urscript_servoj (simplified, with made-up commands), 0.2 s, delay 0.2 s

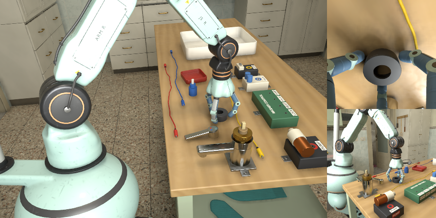R joints 60 30 107 13 39 74, 217 -420 15, 0 1 -100, -81 -58 0, 63, tips 0 -39 145, 34 20 146, -34 21 146. Torso joints 246. Base. Camera -596 -329 562, 84 11 -54, 9 -99 -7
servoj([1.0509, 0.5310, 1.8624, 0.2241, 0.6871, 1.2968])
rq_move(142)
set_thumb([0.000, -0.039, 0.145])
set_index([0.034, 0.020, 0.146])
set_middle([-0.034, 0.021, 0.146])
set_torso([0.246])
set_base([0.000, 0.000, 0.0000])

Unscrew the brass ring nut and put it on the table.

servoj([1.0603, 0.4724, 1.8502, 0.2085, 0.7578, 1.3352])
rq_move(133)
set_thumb([0.000, -0.042, 0.146])
set_index([0.037, 0.021, 0.147])
set_middle([-0.036, 0.021, 0.146])
set_base([0.000, 0.000, 0.0002])
